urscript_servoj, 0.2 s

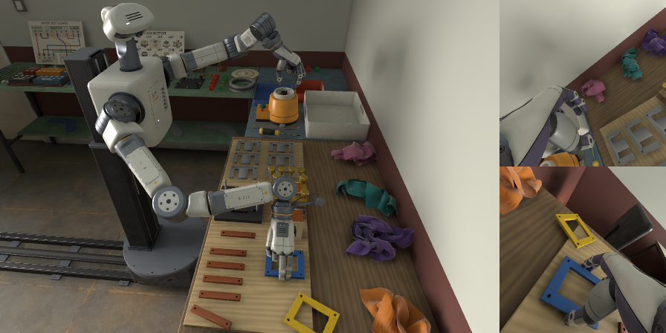R joints 54 40 -43 68 19 -105 97, 625 -476 28, 0 -2 -100, 0 -100 2, 88, tips 15 -4 124, 24 99 125, 6 100 125, -10 40 60, -21 40 54. L joints 100 28 -69 89 66 -97 55, 617 100 346, 0 0 -100, -100 0 0, 42, tips 15 -18 124, 24 -75 125, 6 -75 125, -10 -40 66, -22 -39 60. Torso joints 617. Base. Camera 590 -1033 807, -9 79 -61, 99 10 -2
servoj([0.9397, 0.6921, -0.7557, 1.1811, 0.3244, -1.8284, 1.6880]) # right
rq_move(20) # right
set_thumb([0.015, -0.004, 0.124]) # right
set_index([0.024, 0.099, 0.125]) # right
set_middle([0.006, 0.100, 0.125]) # right
set_ring([-0.010, 0.040, 0.060]) # right
set_little([-0.021, 0.040, 0.054]) # right
servoj([1.7459, 0.4820, -1.1964, 1.5495, 1.1520, -1.6937, 0.9637]) # left
rq_move(144) # left
set_thumb([0.015, -0.018, 0.124]) # left
set_index([0.024, -0.075, 0.125]) # left
set_middle([0.006, -0.075, 0.125]) # left
set_ring([-0.010, -0.040, 0.066]) # left
set_little([-0.022, -0.039, 0.060]) # left
set_torso([0.617])
set_base([0.000, 0.000, 0.0000])

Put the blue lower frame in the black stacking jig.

servoj([0.9469, 0.6988, -0.7513, 1.1993, 0.3263, -1.8484, 1.6828]) # right
rq_move(60) # right
set_thumb([0.016, 0.027, 0.124]) # right
set_index([0.023, 0.084, 0.127]) # right
set_middle([0.006, 0.086, 0.125]) # right
set_ring([-0.010, 0.040, 0.058]) # right
set_little([-0.021, 0.040, 0.053]) # right
servoj([1.7460, 0.4846, -1.1954, 1.5534, 1.1528, -1.6945, 0.9649]) # left
rq_move(145) # left
set_middle([0.007, -0.075, 0.125]) # left
set_ring([-0.010, -0.039, 0.066]) # left
set_little([-0.021, -0.039, 0.060]) # left
